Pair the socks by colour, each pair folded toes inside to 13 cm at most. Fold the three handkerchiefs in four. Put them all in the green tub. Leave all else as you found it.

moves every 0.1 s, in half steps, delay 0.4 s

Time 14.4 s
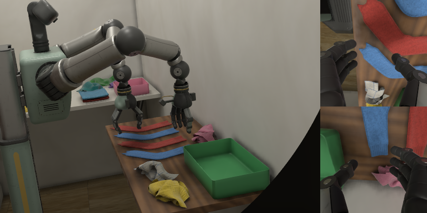C516 R509645672500600500462500593061t500460645i523538647m500538647r477538647e469547616 L452647690500600501595500530065t500544645i523462646m500462646r477462646e440551757

R497518505i500498500m500498500r500498500 L502512484500472500500t500496499i500502500m500502500r500502500
R497518505t500515497i500492499m500492499r500492499 L502514486500474500500t500484497i500507499m500507499r500507499
R497518505t500502500i500497500m500497500r500497500 L499516487500476500500t500498500i500503500m500503500r500503500
R495516505500498500500t500503500i500498500m500498500r500498500 L499518487501476498500t500499500i500501500m500501500r500501500
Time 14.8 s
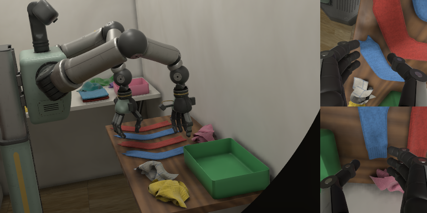C516 R508650673500600500461500592050t500465645i523533647m500533647r477533647e471550616 L452650684500600500585500553050t500535645i523467647m500467647r477467647e441553752

R495516503t500498501 L499518489501476498500t500497500i500503500m500503500r500503500
R497516503 L499518489498480499500t500501500i500501500m500501500r500501500
R497516503 L498516491498480499500t500500501
R497516503i500499500m500499500r500499500e506520500 L500516494500480500500
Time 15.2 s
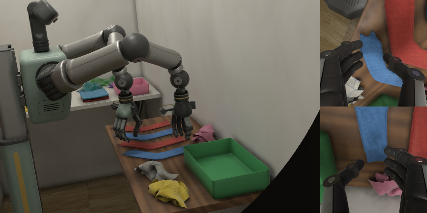C516 R508654674500600500460500592037t500473644i523528646m500528646r477528646e472552617 L453653681499600500573500568038t500528644i523472646m500472646r477472646e442557748

R498514501t500501500 L499516496500482500500i500501500m500501500r500501500
R498512501t500503500 L497514495500484500500t500497499
R497510503501498498500t500501500 L497512495500486500500t500499500
R497508503t500502500i500499500m500499500r500499500 L497512497500488500500
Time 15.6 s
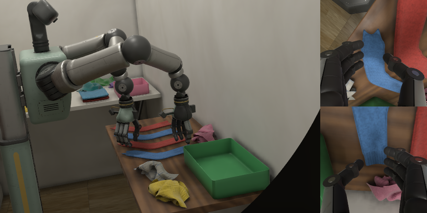C516 R508658675500600500459500591039t500471645i523528646m500528646r477528646e473555618 L453658679500600500561500579037t500528645i523473646m500473646r477473646e443561746

R498506501t500499500 L498510499500490500500
R498504499
L498500501499498498500
hold
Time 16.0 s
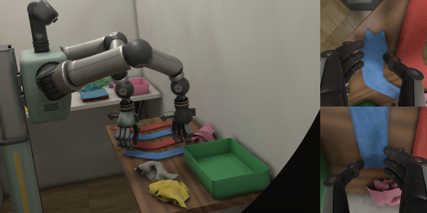C516 R508661675500600500459500591036t500473645i523527646m500527646r477527646e474557618 L453661677500600500551500586036t500527645i523474646m500474646r477474646e443564745

L498498501500500500500
hold
hold
hold
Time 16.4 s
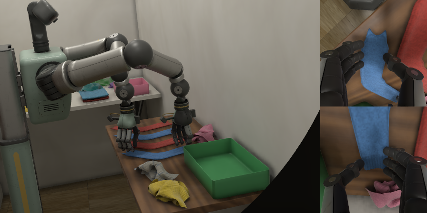C516 R508662675500600500459500591036t500472645i523526646m500526646r477526646e474558618 L454662677500600500548500588036t500527645i523474646m500474646r477474646e443564745

hold
R495496503 L495498503
hold
R495496503
hold
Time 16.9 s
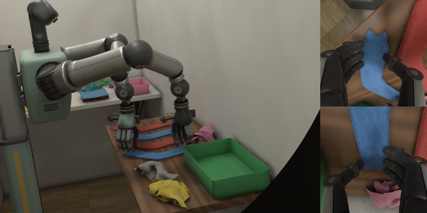C516 R508662675500600500459500591036t500472645i523526646m500526646r477526646e474558618 L454662677500600500548500588036t500527645i523474646m500474646r477474646e443564745

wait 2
R498502501 L498502501
R498506501 L498506501
R496510501 L499510502
R496512501e505518503 L501512504
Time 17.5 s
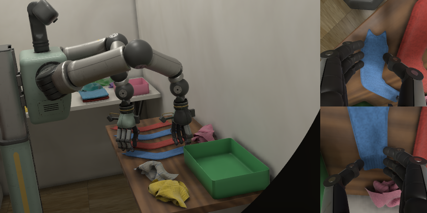C516 R508662675500600500459500591036t500472645i523526646m500526646r477526646e474557618 L453662678500600500548500588036t500527645i523474646m500474646r477474646e443564745

R496512501e506522502 L499510504
R498508499e504520499 L499508502
R498504499500500500500e504514501
hold
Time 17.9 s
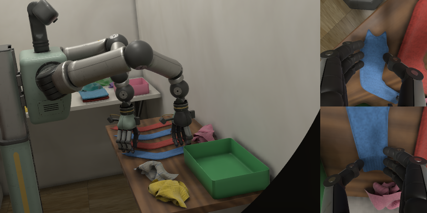C516 R507664675500600500459500591036t500472645i523526646m500526646r477526646e474559618 L454664678500600500548500588036t500527645i523474646m500474646r477474646e444566745

hold
hold
L498500501
R498500501 L498502501
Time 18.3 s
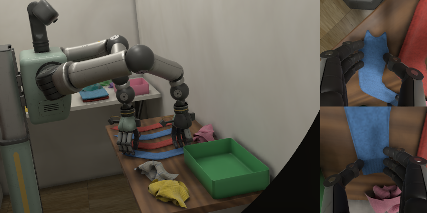C516 R507666675500600500459500591036t500472645i523526646m500526646r477526646e475562617 L454666678500600500548500588036t500527645i523474646m500474646r477474646e444566745

R498502501 L498504501
R498504501 L498504501
R498504501 L498502501
R498504501 L498502501
R498504501 L498504501
L498504501
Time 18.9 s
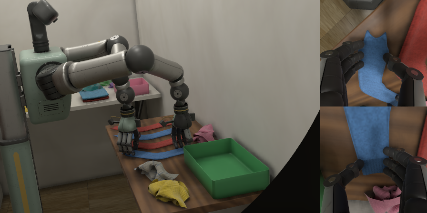C516 R507666675500600500459500591036t500472645i523526646m500526646r477526646e475562617 L454666678500600500548500588036t500527645i523474646m500474646r477474646e444567745

L499504502i500499500m500499500r500499500
Rt500508499i500497500m500497500r500497500 Lt500493498i500503499m500503499r500503499
Rt500516495i500492498m500492498r500492498 L499504502t500486496i500507499m500507499r500507499
Rt500522492i500489497m500489497r500489497 Lt500481493i500510498m500510498r500510498
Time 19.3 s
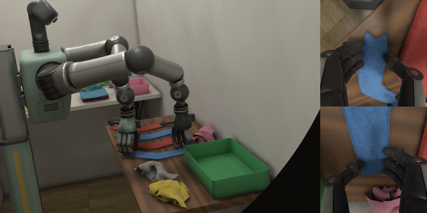C516 R507667675500600500459500591036t500472645i523526646m500526646r477526646e475563617 L454667678500600500548500588036t500527645i523474646m500474646r477474646e444568745

Rt500515495i500491498m500491498r500491498 Lt500486496
Rt500504499i500496500m500496500r500496500 L498500501t500494499i500504500m500504500r500504500
R496500499t500497503 L498500501t500501502
Rt500495504i500501502m500501502r500501502 Lt500504503m500500501r500500501
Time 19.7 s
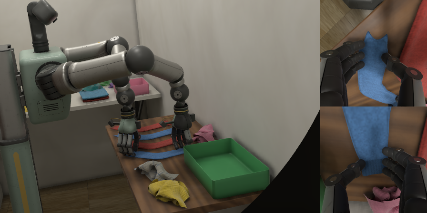C516 R507667675500600501459500591022t500481642i523521645m500521645r477521645e475563617 L454668678500600500548500588024t500519643i523478645m500478645r477478645e444568745

R498502499t500495504 L498502501t500505503i500500501m500500501r500500501
Rt500496503 Lm500499501r500499501
Lt500503502i500499501
Rt500498501i500501501m500501501r500501501 L498504501t500503501r500499501
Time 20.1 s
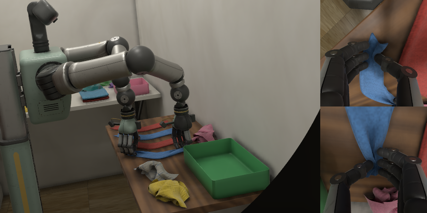C516 R507667675500600500459500591009t500488641i523515644m500515644r477515644e475563617 L454668678500600500548500588011t500512641i523483645m500483645r477483645e444568745

Rt500497501 Lt500503501m500498501r500498501
Rt500495501i500504501m500504501r500504501 Lt500506501i500497500m500497501r500497501
Rt500492501i500506501m500506501r500506501 L498502501t500508502i500496501m500495502r500495502
Rt500492501i500507501m500507501r500507501 Lt500508502i500495501m500494502r500494502
R496502501t500492501i500507501m500507501r500507501 Lt500508502m500494502r500494502
Rt500493501m500506501r500506501 Lt500507501i500498500m500494501r500494501
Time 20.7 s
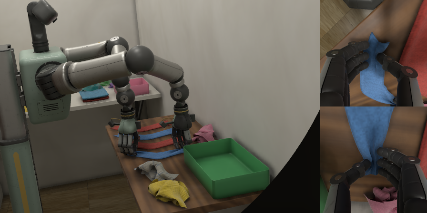C516 R507667675500600500459500591014t500484644i523516645m500516645r477516645e475563617 L454668678500600500548500588015t500516643i523482646m500483645r477483645e444568745

Rt500494501i500505501m500505501r500505501 Lt500507501r500494501
Lt500506501m500495501
Rt500499501m500502501r500502501 L498502501t500499500i500502499m500499500r500499500
Rt500509498i500497500m500496500r500496500 Lt500491498i500505499m500504500r500504500
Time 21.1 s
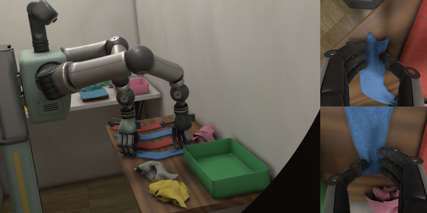C516 R507667675500600500459500591026t500477644i523521646m500521646r477521646e475563617 L454668678500600500548500588024t500522644i523478647m500480646r477480646e444568745

Rt500520493i500491498m500491498r500491498 Lt500482494i500509497m500509498r500509498
Rt500528487i500485495m500485495r500485495 Lt500478491i500511497m500512497r500512497
R498502499t500524488i500485495m500485495r500486495 Lt500480491i500511497m500512497r500512497
Rt500512495i500491498m500491498r500491498 L498502501t500490496m500507498r500507498
R498500501t500502501i500498501m500494500r500498501 Lt500499501i500502500m500504500r500502500
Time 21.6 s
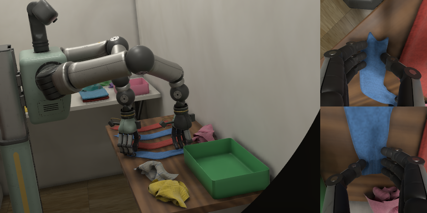C516 R507667675500600500459500591019t500483643i523520645m500519646r477519646e475563617 L454668678500600500548500588017t500517643i523483645m500482646r477482646e444568745

Rt500497504i500502503m500496500r500503503 Lt500503504i500498502m500502501r500498502
Rt500495504i500503502m500497500 L498502501t500505504i500497502m500501501r500497502
R498504499t500495504i500503502m500498500r500503502 Lt500506504i500497502
Rt500495503r500503501 Lr500498501
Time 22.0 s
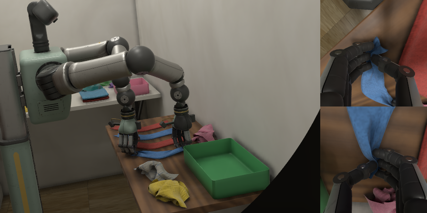C516 R507667675500600500459500591000t500497637i523507642m500513644r477507642e475563617 L454668678500600500548500588000t500504638i523492643m500488644r477492643e444568745

Rt500493503i500504502m500501501r500504502 Lt500506502i500497501m500498501r500496501
Rt500493503i500504502m500502502r500504502 Lt500506503i500497501m500497502r500496502
Rt500493503i500505502r500504502
Rt500496503i500502502m500500502r500502502 Lt500503502i500501501m500499502r500499502
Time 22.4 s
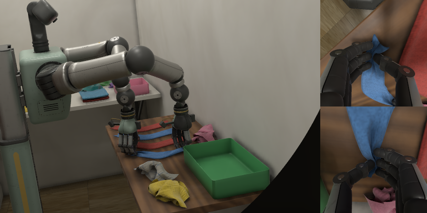C516 R507667675500600500459500591001t500493641i523509644m500512645r477509644e475563617 L454668678500600500548500588002t500509642i523489645m500489645r477490644e444568745

R498504499t500501500i500500501m500501500r500500501 Lt500497499i500502499m500501500r500500501
R498504499t500507497i500497499m500497499r500497499 Lt500490496i500506498m500504499r500504499
R498504499t500510496i500495498m500495498r500495498 Lt500488495i500507497m500506498r500505498
Rt500514493i500493497m500492497r500493497 L499502502t500484492i500509497m500509497r500508497
Rt500513494i500493498m500492497r500493498 Li500508498r500507498
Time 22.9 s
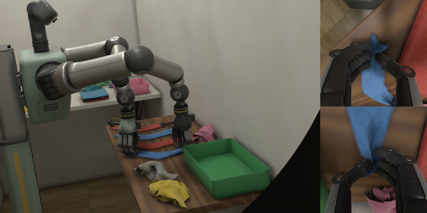C516 R507667675500600500459500591005t500489643i523511646m500511646r477511646e475563617 L454668678500600500548500588005t500512643i523487646m500489646r477489646e444568745

Rt500520488i500490496m500487495r500491496 L498502501t500480487i500510496m500514494r500509496
Rt500522486i500491496m500485494r500491496 Lt500480487i500509496m500516493r500509496
Rt500522486i500492497m500483494r500493497 Lm500516493
Lt500484490m500517493
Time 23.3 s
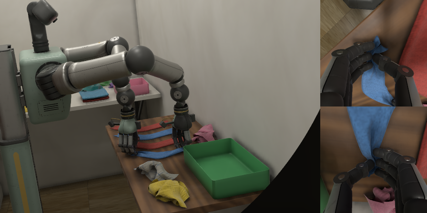C516 R507667675500600500459500591000t500494641i523506643m500511645r477505644e475563617 L454668678500600500548500588000t500504641i523495643m500489645r477495643e444568745

Rt500520487m500481493 Lt500484490i500502500m500518493
Ri500496498r500498499 Lr500502500
Rm500480492r500498500 L498504501m500519493
Lt500484489i500502499
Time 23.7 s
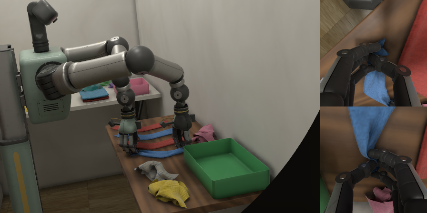C516 R508667675500600500459500591000t500498640i523498641m500513646r477496640e475563617 L454668678500600500548500588000t500498638i523504640m500489645r477503640e444568745

Rm500479492 Lt500483489m500520492r500502499
R498504501t500519487
Lr500502499
Li500501500m500521492
Lr500502499
Lt500483488i500501500
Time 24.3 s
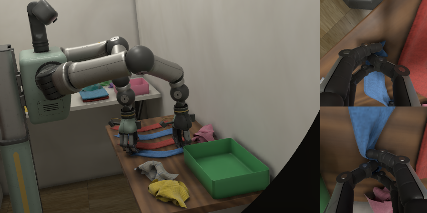C516 R507667675500600500459500591000t500500640i523497641m500514646r477494640e475563617 L454668678500600500548500588000t500497639i523506639m500488646r477505640e444568745

hold
R498500501 L496500499
R498492501 L496492499
R497482503 L496484501i500501500m500522491r500502500
R495474503t500518488i500497499m500477491r500499500 L495474503m500524490
R495468505i500498500 L497470505i500501500
R497468505i500498500 L497470505i500501500r500501500e497478505
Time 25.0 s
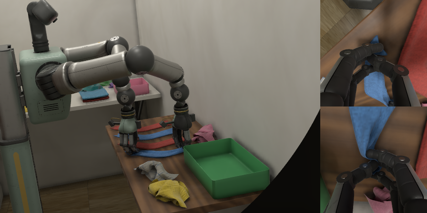C516 R508667675500600500459500591000t500501639i523496640m500514647r477494640e475563617 L454667678500600500548500588000t500495638i523507639m500487647r477506639e444568745

R497480503t500513491m500474489r500499499 L497480503t500485490e496482499
R498494501i500498499 Li500501500
Lm500525490r500501500
R498498501t500513491r500499500 Lt500486490i500501500
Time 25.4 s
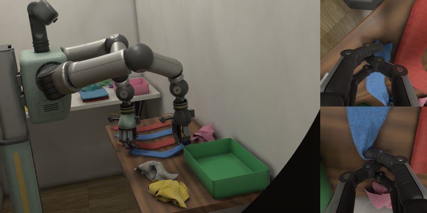C516 R507660676500600500459500591000t500507637i523493640m500516648r477493640e474560616 L454661679500600500548500588000t500494638i523508639m500486648r477508640e443564746

Rm500473489 Lt500498498i500495503m500518494r500495503
Ri500499500 Lt500506503i500491506m500513497r500491506
Rr500499500 Lt500509504i500489506m500510498r500490506
Rt500514490i500498500m500472488 L498498501t500509503i500492504m500507498r500492504
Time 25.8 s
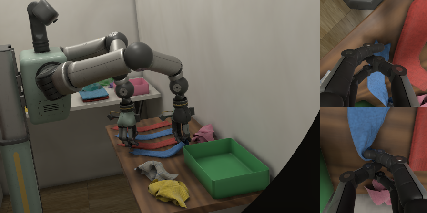C516 R507660676500600500459500591000t500507637i523492639m500517649r477492639e474559616 L454661679500600500548500588000t500494639i523509639m500486648r477509640e443563746

Rr500499500 Lt500507502i500495502m500505498
Rt500515490r500499500 Lt500504501m500505498
Ri500498499m500471488r500498500 Lt500500499i500499500m500505498r500501500
Rt500515489 Lt500495498i500502499m500507498r500503499
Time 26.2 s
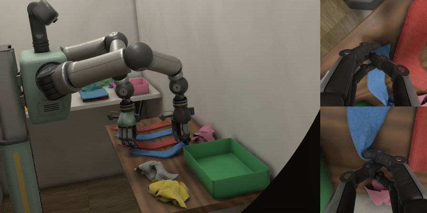C516 R507660676500600500459500591000t500507637i523491639m500517649r477491639e474559616 L454661679500600500548500588000t500502643i523499645m500490649r477499646e443563746

Rt500516489m500469488r500498500 Lt500492496i500504498m500508497r500504498
Rt500516488i500498499m500469487 Lt500499500i500501500m500504499r500499500
Rt500518488i500497500m500467487r500497500
Rr500498499 Li500498501r500498501
Rt500519486m500466486r500498499 Lm500504498
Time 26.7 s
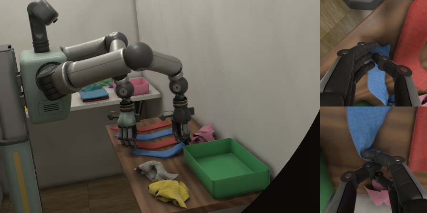C516 R507660676500600500459500591000t500507639i523489639m500518650r477489639e474559617 L454661679500600500548500588000t500504643i523499645m500492648r477499645e443563746

Rt500519485i500498499m500465485r500498499
Rt500519485
hold
hold
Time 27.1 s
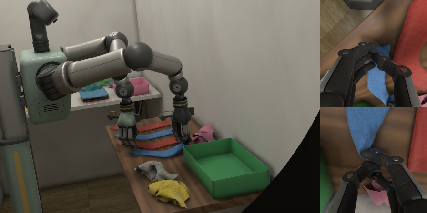C516 R507660676500600500459500591000t500507640i523487639m500518651r477487639e474559617 L454661679500600500548500588000t500505643i523498646m500492649r477498646e443563746

Lt500501500i500498501m500502499r500498501
Lt500510503i500480506m500490503r500480506
Lt500534509i500444505m500473506r500444505
Lt500556506i500425495m500454504r500425495
Lt500554500i500431484m500453499r500431484
Lt500542494i500456482m500459493r500456482
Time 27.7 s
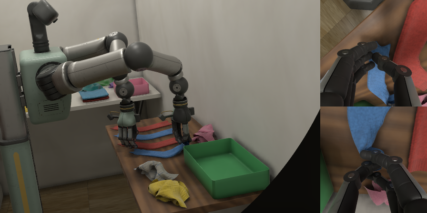C516 R507660676500600500459500591000t500507641i523486638m500519651r477485638e474559616 L454661679500600500548500588000t500506643i523496647m500491648r477496647e443563746

Lt500525493i500478487r500478487
Li500488491r500489492
Lt500507497i500490492m500496498r500490492
Lt500501499m500502499r500493494
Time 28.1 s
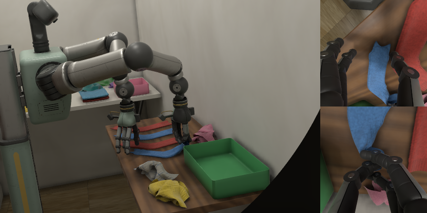C516 R507660676500600500459500591000t500507641i523486638m500519651r477485638e474559616 L454661679500600500548500588096t500557651i523418643m500443653r477417643e443563746

L501498502t500497501i500497498m500507501r500497497
L504498501t500501499i500499499m500499499r500499499
L506500502t500498499m500500499r500499499
L506500502t500497499m500502499
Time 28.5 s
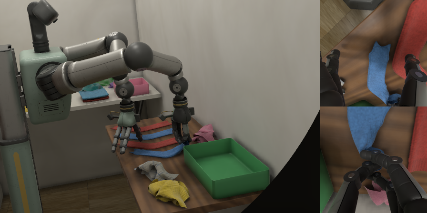C516 R507660676500600500459500591000t500507641i523486638m500519651r477485638e474559617 L454661679500600500548500588126t500575646i523399631m500426648r477400631e443563746

L507498504500502500500t500496499
L508498502t500495500m500505500
L510498503t500492500m500507500
Rt500519484 L510500503t500490500m500509499
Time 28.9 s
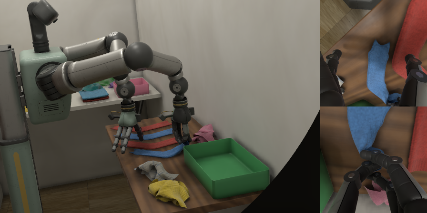C516 R507660676500600500459500591000t500507641i523486638m500519651r477485638e474559617 L455661679500600500548500588125t500572645i523399631m500429647r477398629e443563746

L510500503t500491500m500510500
L508500502500502500500t500493500m500510500
L508500502t500494500m500510500
L508500502t500494500m500510500
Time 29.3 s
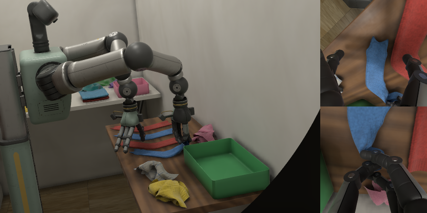C516 R507660676500600500459500591000t500508641i523486638m500519651r477485638e474559617 L458661679500600500549500587109t500565645i523400632m500437647r477397629e443563746

L508500502t500493500m500510500
L505502503501502498500t500492500m500510500
L505502503t500492500m500511500
L504500501t500492500m500510500
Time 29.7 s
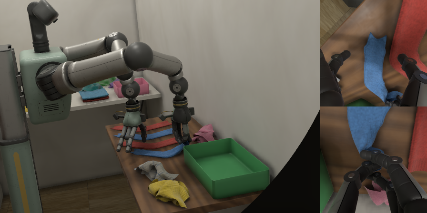C516 R507660676500600500459500591000t500507641i523486638m500519651r477485638e474559616 L460661679500600500550500587088t500556645i523400632m500450647r477397629e443563746

L502500501t500492500m500510500
L500502500498502499500t500492500m500505500
L499502502t500492499m500506499
L499502502500500500500t500491499m500506499
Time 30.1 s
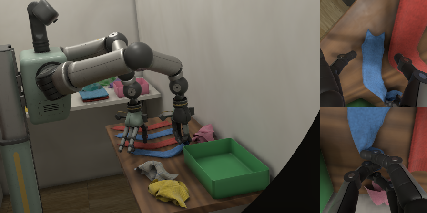C516 R507660676500600500459500591000t500507641i523486638m500519651r477485638e474559616 L462662680500600501550499586068t500548646i523400632m500462647r477397629e443563745

L500504500t500489500m500505500
L498506499t500489500m500503500
L498508501t500492499i500499499m500513497r500503502
L498508501t500499500m500500501r500501501
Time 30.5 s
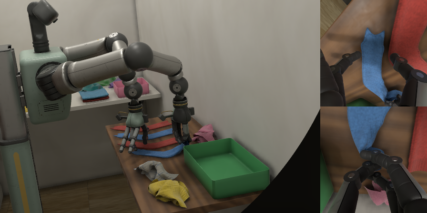C516 R507660676500600500459500591000t500508641i523486638m500519651r477485638e474559616 L462663680500600500551500586051t500540645i523400632m500470646r477397629e443564745

L498506501t500498500i500497497m500499501r500499499
L498504501t500498500m500500501
L498504499t500494499i500498498m500508498r500502502
L498504499t500499500i500497497m500499500r500499500
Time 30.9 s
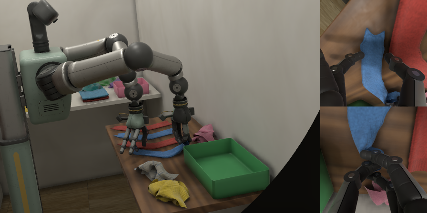C516 R507660676500600500459500591000t500507641i523486638m500519651r477485638e474559616 L462664679500600500551500586032t500529645i523401632m500479645r477399630e443565745

Lt500498500i500496496
Li500496496
hold
hold
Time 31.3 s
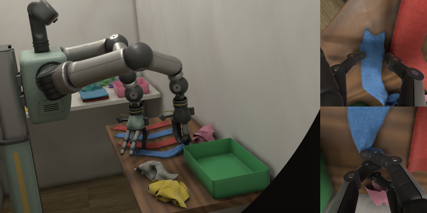C516 R507660676500600500459500591000t500507641i523486638m500519651r477485638e474559616 L463666679500600500551500586028t500526644i523401633m500481646r477398630e443566745

hold
Lr500498498
Li500496496
hold
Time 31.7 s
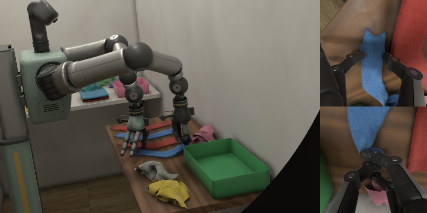C516 R507660676500600500459500591000t500507641i523486638m500519651r477485638e474559616 L463666679500600500551500586031t500525645i523402633m500476647r477399630e443566745

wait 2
L498500501i500496496
L498502501
L498504501
L498504501
L498502501i500496496
L498502501
L498504501
